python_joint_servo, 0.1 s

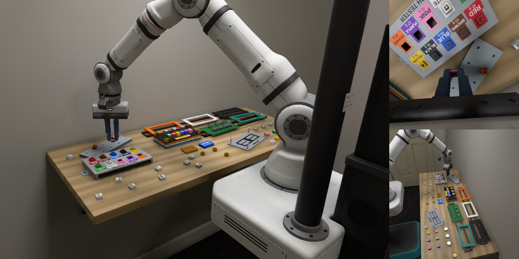R joints -25 42 90 -1 47 59, 603 250 66, 1 0 -100, 56 83 0, 13. Torso joints 433. Camera -328 664 498, 71 -59 -37, -63 -78 3
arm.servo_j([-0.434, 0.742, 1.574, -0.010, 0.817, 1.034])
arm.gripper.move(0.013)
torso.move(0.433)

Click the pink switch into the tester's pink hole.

arm.servo_j([-0.481, 0.672, 1.702, -0.005, 0.763, 0.870])
arm.gripper.move(0.000)
